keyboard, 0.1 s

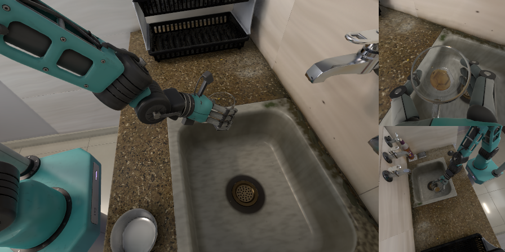R 60 400 359, 73 57 38, 53 -13 -84, 69, tips 0 -44 122, 19 40 123, 0 40 123, -19 39 123. Camera 1416, -6 79 60, 100 8 0

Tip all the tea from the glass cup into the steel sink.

> d14 f9 s17 k1 e2 l1 x14
